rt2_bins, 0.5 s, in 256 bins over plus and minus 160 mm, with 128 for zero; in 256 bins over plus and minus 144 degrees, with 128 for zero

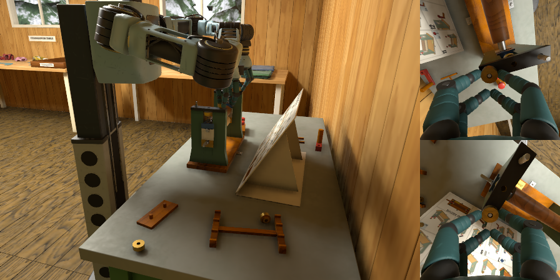R 361 -36 245, 0 0 -100, -27 96 0, 24, tips 18 -20 131, 19 21 131, -19 7 127, -19 -7 127. L 429 265 244, 0 -1 -100, -84 55 0, 23, tips 19 19 131, 19 -21 131, -19 -7 127, -19 7 127. Base. Camera 327 -1010 481, -2 93 -36, 100 2 1

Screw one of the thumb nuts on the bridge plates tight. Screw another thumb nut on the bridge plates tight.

0 117 137 128 128 128 181 179 128 125 128 128 131 128 128 140 131 128 115 131 113 127 128 128 128 181 179 128 132 128 128 125 128 128 115 131 128 140 131 128 128 128
